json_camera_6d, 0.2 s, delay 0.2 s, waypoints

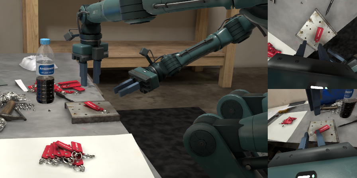R -46 7 1379, -82 42 -38, -52 -28 81, 25. L -138 -26 1339, -4 96 28, 68 -18 71, 40. Camera 484, 5 -96 -28
{"right": {"position": [-0.046, 0.007, 1.379], "rotation": [-0.234, -0.862, -0.448, -0.520, -0.278, 0.807], "gripper": 0.025}, "left": {"position": [-0.138, -0.026, 1.339], "rotation": [-0.731, -0.221, 0.646, 0.682, -0.178, 0.710], "gripper": 0.040}}

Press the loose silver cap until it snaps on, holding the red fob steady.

{"right": {"position": [-0.044, 0.007, 1.380], "rotation": [-0.235, -0.863, -0.448, -0.523, -0.276, 0.806], "gripper": 0.030}, "left": {"position": [-0.139, -0.025, 1.339], "rotation": [-0.735, -0.225, 0.639, 0.676, -0.177, 0.715], "gripper": 0.040}}
